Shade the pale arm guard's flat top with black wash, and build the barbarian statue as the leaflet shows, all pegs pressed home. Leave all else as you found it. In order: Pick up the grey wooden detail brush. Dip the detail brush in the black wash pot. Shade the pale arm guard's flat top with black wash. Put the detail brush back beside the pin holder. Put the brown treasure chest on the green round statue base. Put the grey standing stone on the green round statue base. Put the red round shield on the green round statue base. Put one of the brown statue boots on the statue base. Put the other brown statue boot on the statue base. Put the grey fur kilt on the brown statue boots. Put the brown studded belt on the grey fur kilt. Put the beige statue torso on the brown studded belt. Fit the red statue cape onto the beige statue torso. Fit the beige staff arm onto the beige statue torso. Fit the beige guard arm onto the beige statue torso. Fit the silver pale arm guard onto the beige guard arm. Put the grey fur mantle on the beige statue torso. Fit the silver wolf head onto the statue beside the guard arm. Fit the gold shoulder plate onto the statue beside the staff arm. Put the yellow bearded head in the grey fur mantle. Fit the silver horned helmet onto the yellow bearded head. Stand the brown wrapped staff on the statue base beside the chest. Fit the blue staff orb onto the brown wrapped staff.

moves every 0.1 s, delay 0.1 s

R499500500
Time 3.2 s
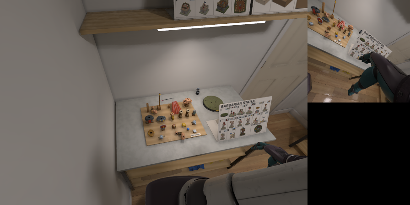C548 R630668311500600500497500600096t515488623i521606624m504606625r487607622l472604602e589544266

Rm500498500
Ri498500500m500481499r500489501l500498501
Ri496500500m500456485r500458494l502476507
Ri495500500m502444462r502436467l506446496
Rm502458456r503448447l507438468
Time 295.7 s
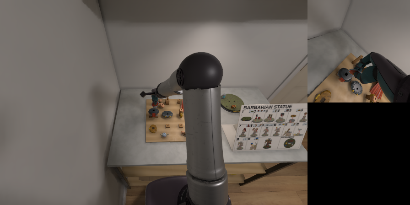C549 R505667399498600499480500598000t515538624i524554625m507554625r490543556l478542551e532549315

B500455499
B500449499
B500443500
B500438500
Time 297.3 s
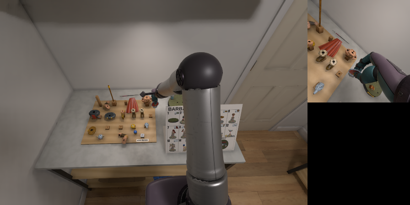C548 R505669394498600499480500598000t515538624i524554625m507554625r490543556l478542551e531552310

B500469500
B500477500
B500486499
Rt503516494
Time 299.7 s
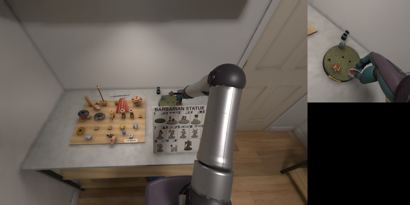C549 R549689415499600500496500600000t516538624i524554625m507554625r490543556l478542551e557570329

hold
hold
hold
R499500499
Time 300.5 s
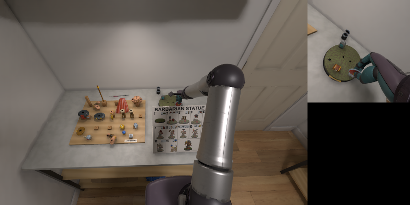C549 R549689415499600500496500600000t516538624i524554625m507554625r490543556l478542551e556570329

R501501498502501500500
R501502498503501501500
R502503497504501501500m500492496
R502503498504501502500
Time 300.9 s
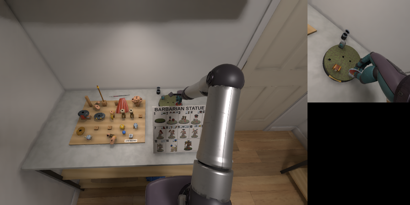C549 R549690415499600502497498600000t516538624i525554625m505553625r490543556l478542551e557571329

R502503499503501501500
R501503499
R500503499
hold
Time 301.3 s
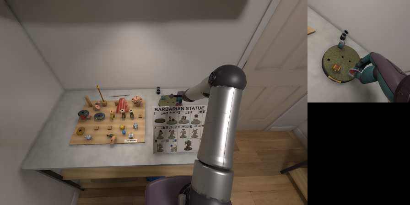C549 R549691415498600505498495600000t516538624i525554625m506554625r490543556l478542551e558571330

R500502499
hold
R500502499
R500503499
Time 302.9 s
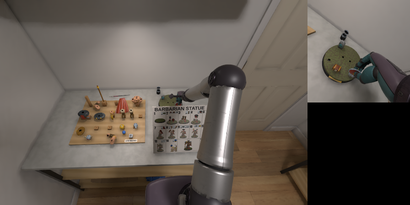C549 R549690414498600505498495600000t516538624i525554625m506554625r490543556l478542551e558571329

hold
hold
hold
R501500499
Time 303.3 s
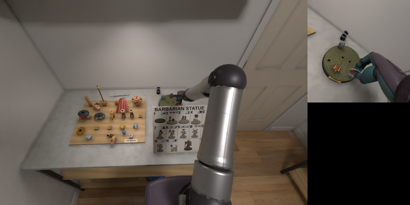C549 R549690414498600505498495600000t516538624i525554625m506554625r490543556l478542551e557570329

R502500500500499501500
R503501500
R504502501
R503502500500499500500
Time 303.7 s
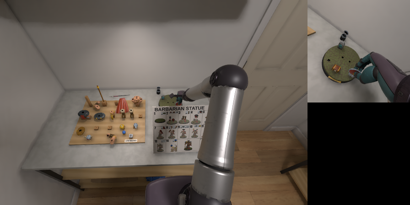C549 R549690415497600505497495600000t516538624i525554625m506554625r490543556l478542551e560571329

R502502500
R500502499
R500502499
hold
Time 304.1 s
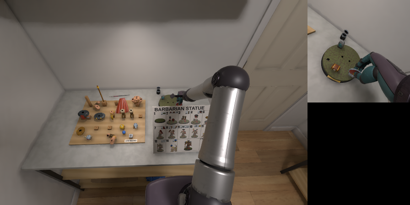C549 R550691415497600505497495600000t516538624i525554625m506554625r490543556l478542551e560572330

R500501499
R500501499
R500502499
R500503499
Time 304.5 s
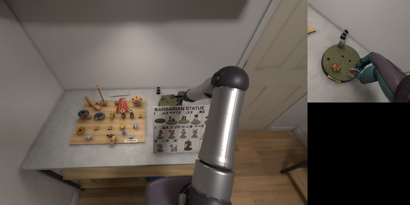C549 R550692415497600505496495600000t516538624i525554625m506554625r490543556l478542551e561573330

R500505499
R500505499t501516494i497492497
R501504499
R501503499
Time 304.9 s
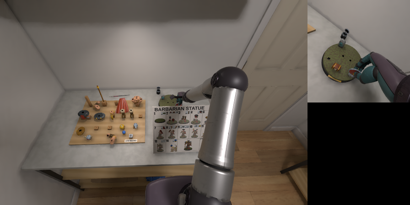C549 R550693415497600505496495600000t516539624i524554625m506554625r490543556l478542551e561574331

R501502499
R500502499
R500502499
R500503499
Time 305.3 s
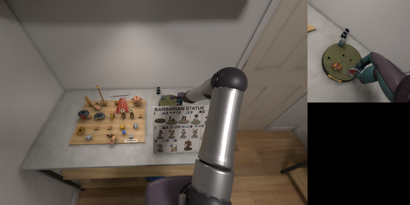C549 R550694415497600505496495600000t516539624i523554625m506554625r490543556l478542551e561574331

hold
R501499499
hold
hold
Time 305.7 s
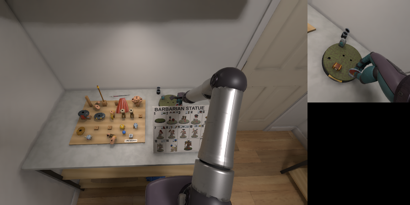C549 R551692414497600505497495600000t516539624i523554625m506554625r490543556l478542551e562572330

hold
hold
hold
Rt500510497i499495499m500495498
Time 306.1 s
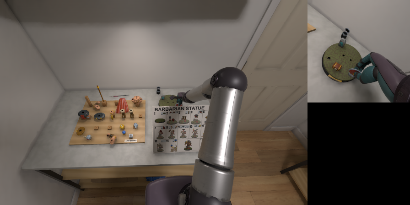C549 R550694415497600505496495600000t516539624i523554625m506554625r490543556l478542551e561574331

Rt500502500i500499500m500499500
Rt500498500i500502500m500502500
Rt500496500i500504500m500504500
Rt500494500i500509500m500508500r500499501l500499501
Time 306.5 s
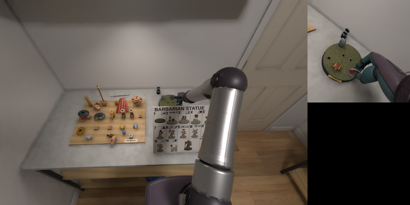C549 R550694415497600505497495600004t516537624i524555626m506555625r490543556l478542551e561574331

Rt500493500i500507500m500507500r500499502l500500503
Rt500497500r500498506l501498505
Rr500499504l500499503
Rr500499507l501498505
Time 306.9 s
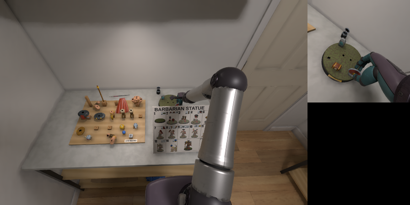C549 R550694415497600505496495600017t515531624i524563626m506563625r490541561l478540555e561574331

Rr500499505
R501497499
R501492499r500500502l500500502
R500484499
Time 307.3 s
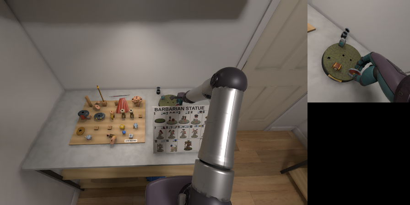C549 R550693415497600505497495600017t515531624i524563626m506563625r490540566l479539559e561574330

R500474499
R496471499
R488476499498499500500
R475487498495498500500
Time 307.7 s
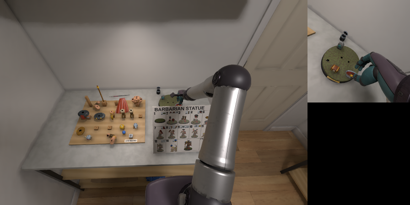C549 R549686415497600505497495600017t515531624i524563626m506563625r490540566l478539560e559568327

R461498498491497500500
R449506497488496500500
R440510495486496498500
R435511492485497495500
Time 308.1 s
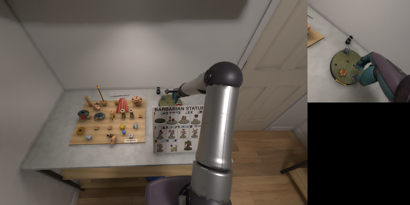C549 R535684413497600492493508599017t515531624i524563626m506563625r490540566l478539560e548566329

R432510490485498492500
R430507488486499489500
R430504486488501486500
R431501484491503483500
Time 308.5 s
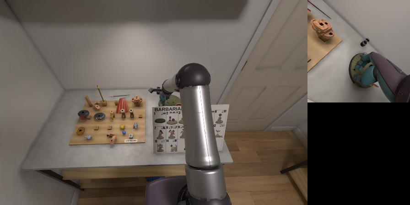C549 R514689410506597477492523597017t515531624i524563626m506563625r490540566l478539560e522573331

R433496484495505481500
R436492484500507480500
R441487484504507480500
R445484485508507482500
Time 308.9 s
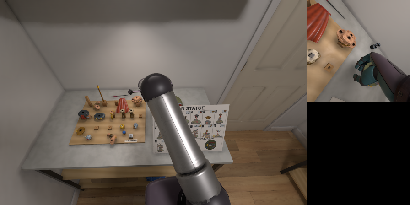C548 R494680409525592471502529596017t515531624i524563626m506563625r490540566l478539560e499572327

R448481485511507483500
R451479485513507485500
R453478485514507486500
R459480486514506489500
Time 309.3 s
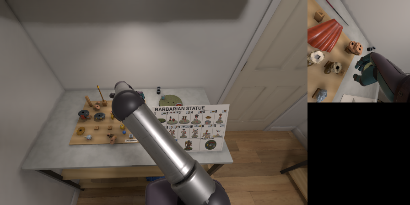C548 R475673404542589481516513598017t515531624i524563626m506563625r490540566l478539560e482578315

R466487488512505491500
R476495490509503494500
R486506494
R495511497
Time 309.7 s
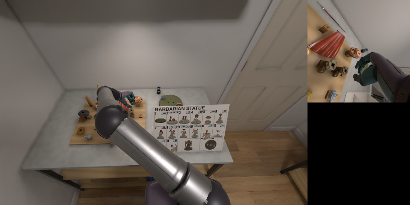C549 R460674400548587488522501598017t515531624i524563626m506563625r490540566l478539560e468587307

R499512498
R501508499
R501504499500500500500
R501501499
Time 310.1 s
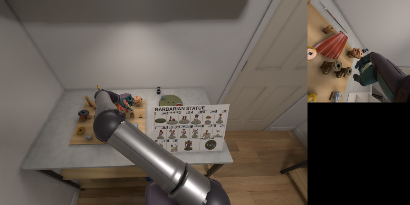C548 R465674401549587490521500598017t515531624i524563626m506563625r490540566l478539560e474586309

hold
hold
hold
hold
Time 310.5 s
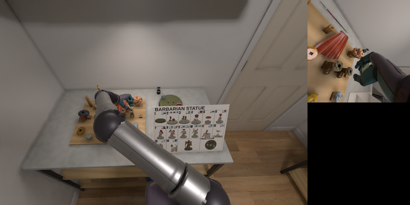C549 R459678400548587489522500597017t515531624i524563626m506563625r490540566l478539560e467590307

R502499499
hold
R502498499
hold
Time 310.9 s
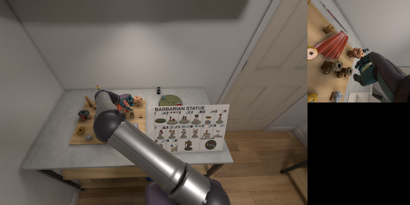C549 R460678400548587489522500597017t515531624i524563626m506563625r490540566l478539560e467590307

hold
hold
R501503499t500496500i500503500m500504500
R501508499t500486500i500513500m500513500
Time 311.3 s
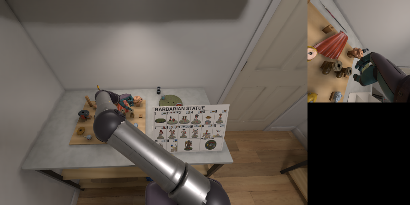C549 R460678400548587489522500597017t515531624i524563626m506563625r490540566l478539560e467590307

R501515498m500513500
R501519498500501500500
R501518498
R501515499
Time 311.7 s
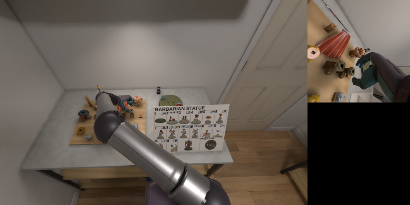C549 R460683399549587488523500597043t515518624i524576626m506576625r490540566l478539560e466594308

R501510499
R501506499
R501503499
hold
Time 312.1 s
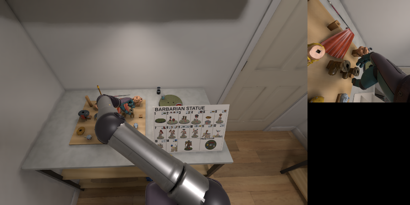C549 R460686399549587488523500597044t515517624i524576626m506576625r490540566l478539560e466596309

hold
hold
Rt500505500i500494500m500495500
hold
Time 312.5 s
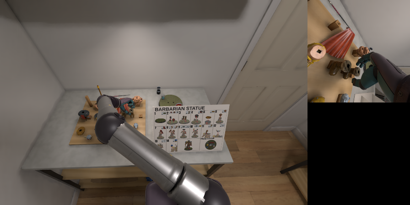C549 R460687399548587488523500597044t515517624i524576626m506576625r490540566l478539560e466596309

Rt500505500i500494500m500495500
Rt500504500i500494500m500495500
Ri500494500m500495500
Rt499503500i500494500m500495500
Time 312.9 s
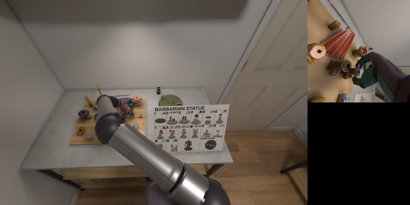C549 R460687399548587488523500597030t516523624i524567626m506569626r490540566l478539560e466596309

Rt499500500i500498499m500499499
Rt500510498i499495498m500496498r500500499l501500499
Rt502520495i499491497m500492497r500500497l501500497
Rt503527492i498488497m500489496
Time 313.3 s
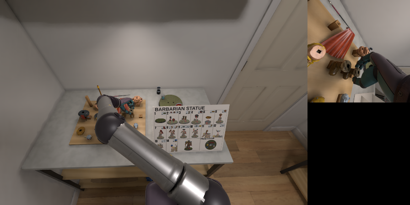C549 R459687399548587488523500597028t515523624i524565625m506568625r490540566l479539559e466596309

R501498499i498488496r500500497l501500497
R501493499i498486496m499487496r500500497l501500497
R501487499
R502478499r500500497l500500498
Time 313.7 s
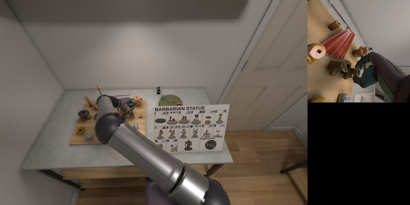C548 R465682401549587489522500598026t516525624i524565625m506567625r490540562l479539555e473591310

R503473500r500500497l500500498
R511475503
R520481507t502525492r500501497l500501498
R534489512500499499500
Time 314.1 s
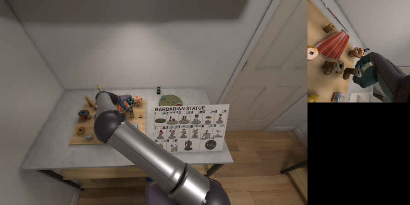C549 R461678400548587488523500597026t516525624i524565626m506567625r490540559l479539553e468589308

R545494517
R556497521
R561497523r499501499l500501499
R564498524
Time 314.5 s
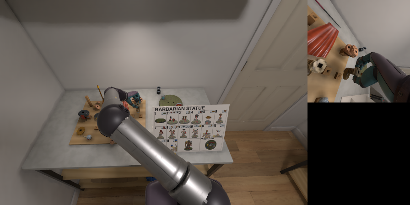C549 R479676407549586489522500598025t516525624i524565626m506567625r490541557l479540552e472585312

R564497525
R565498525m500488495r500502499l500501500
R565498525500499500500
R564498525
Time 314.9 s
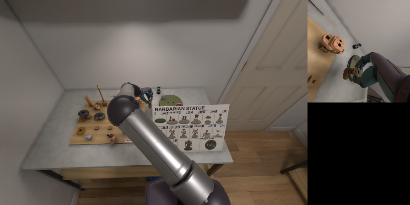C548 R503672417549586489521500598025t516525624i524565626m506567625r490543556l478542551e487579321

R564497524
R564497524
R564497524501499500500
R559498522
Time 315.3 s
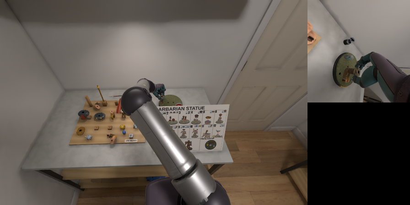C548 R526672427550586490520500598025t516525624i524565626m506567625r490543556l478542551e497578329

R551499519
R539504514
R527509509
R515514505
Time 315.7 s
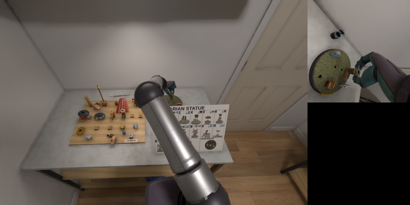C548 R540673433550586490519500598025t516525624i524565626m506567625r490543556l478542551e504580335

R507517501
R503514500
R501509499
R501504499
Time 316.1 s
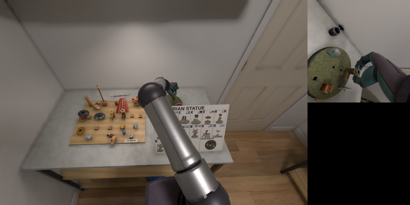C548 R542678434550586490519500598025t516525624i524565626m506567625r490543556l478542551e504583337

hold
hold
hold
R501500499500499501500
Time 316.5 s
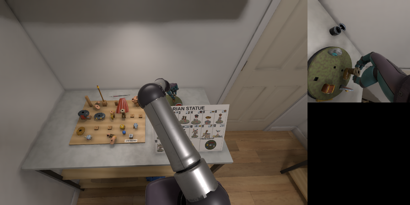C548 R542679434550586491519500598025t516525624i524565626m506567625r490543556l478542551e504584337

R501502499500498502500
R501504499500497503500
R501505499501497503500
R501505499
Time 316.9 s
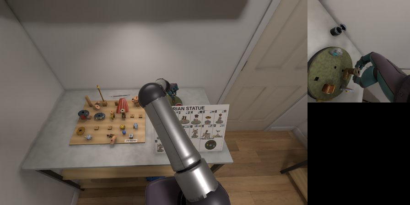C548 R542680434548587492517500599025t516525624i524565626m506567625r490543556l478542551e505583337

R501504499500498501500
R501503499
R501502499
R501502499
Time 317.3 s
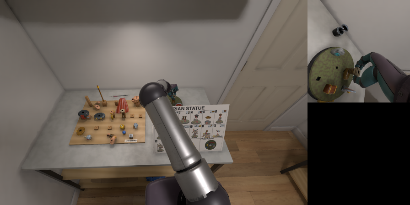C548 R542681434547588493515500599025t516525624i524564626m506567625r490543556l478542551e506583338

R501502499
R501503499
hold
R501499499
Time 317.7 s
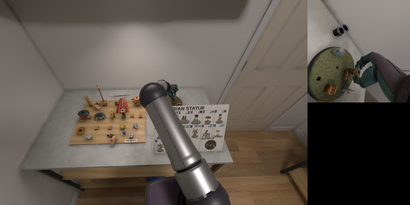C548 R542682434547588493515500599025t514525624i524564625m506567625r490543556l478542551e506584338

hold
hold
hold
hold
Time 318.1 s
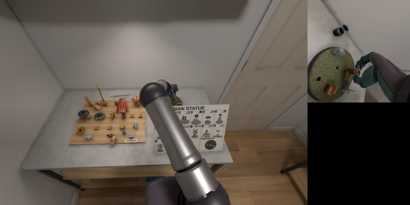C548 R542681434547588493515500599025t515525624i524564625m506567625r490543556l478542551e506584338

hold
R501497498
R501495498
R501494499
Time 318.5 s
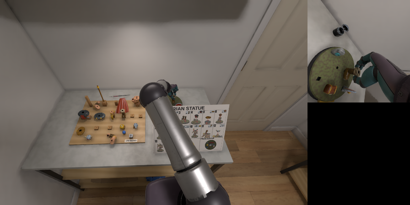C548 R542681434547588493515500599025t515525624i524564626m506567625r490543556l478542551e506583338

R501494499
hold
hold
hold
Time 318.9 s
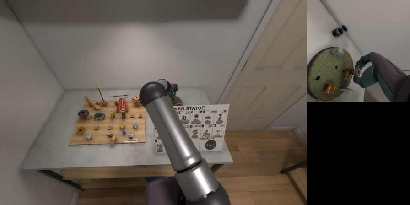C548 R542680434547588493515500599025t515525624i524564626m506567625r490543556l478542551e506582337

R501499499501501500500
R503500500502503500500
R503501500502504500500
R503502500502503500500
